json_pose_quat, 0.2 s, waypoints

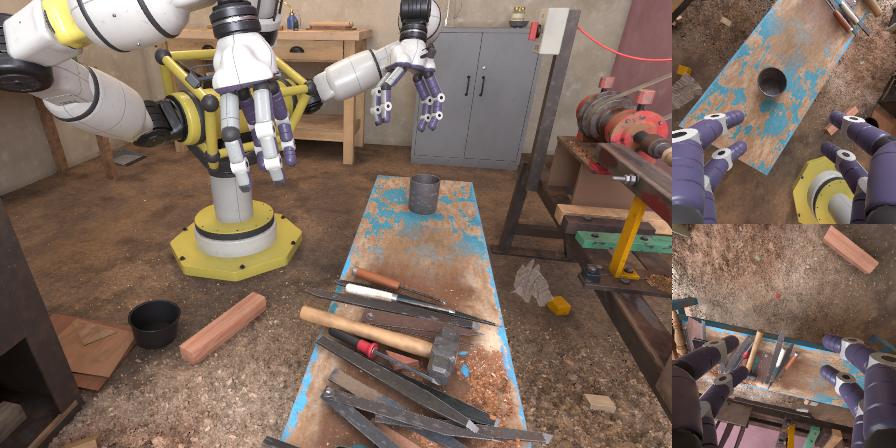R 857 -422 277, 21 3 -98, -66 74 -12, 139, tips 29 -87 234, 29 78 234, -29 78 234, -29 -77 234. L 751 198 250, 20 -31 -93, -42 -88 20, 142, tips 29 88 235, 29 -79 235, -29 -79 235, -29 79 235. Camera 1476 -883 537, -61 65 -45, 72 69 0
{"right": {"position": [0.857, -0.422, 0.277], "rotation": [0.105, -0.361, 0.926, -0.024], "gripper": 0.139, "thumb": [0.029, -0.087, 0.234], "index": [0.029, 0.078, 0.234], "middle": [-0.029, 0.078, 0.234], "ring": [-0.029, -0.077, 0.234]}, "left": {"position": [0.751, 0.198, 0.250], "rotation": [0.133, 0.961, -0.203, 0.131], "gripper": 0.142, "thumb": [0.029, 0.088, 0.235], "index": [0.029, -0.079, 0.235], "middle": [-0.029, -0.079, 0.235], "ring": [-0.029, 0.079, 0.235]}}

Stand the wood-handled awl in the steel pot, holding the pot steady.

{"right": {"position": [0.876, -0.402, 0.264], "rotation": [0.140, -0.472, 0.869, -0.044], "gripper": 0.120, "thumb": [0.029, -0.077, 0.234], "index": [0.029, 0.066, 0.234], "middle": [-0.029, 0.066, 0.234], "ring": [-0.029, -0.065, 0.234]}, "left": {"position": [0.763, 0.200, 0.227], "rotation": [0.174, 0.938, -0.240, 0.178], "gripper": 0.131, "thumb": [0.029, 0.079, 0.235], "index": [0.029, -0.075, 0.235], "middle": [-0.029, -0.075, 0.235], "ring": [-0.029, 0.075, 0.235]}}
